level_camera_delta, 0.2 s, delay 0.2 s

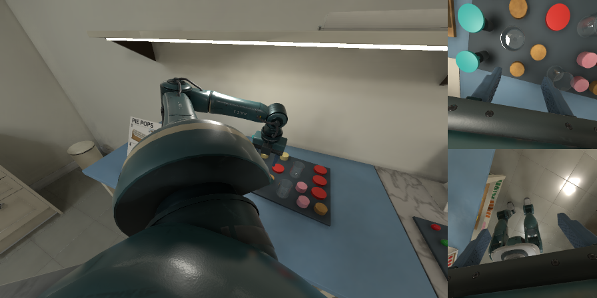R 321 168 -137, 0 100 0, 25 0 -97, 110. L 165 412 445, 3 99 13, 90 3 -44, 66. Base. Head 75 39. Camera 571, 0 62 78, 100 0 0

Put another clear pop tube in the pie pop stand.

R500500500 L576529451497521500500 B500500500 E499500
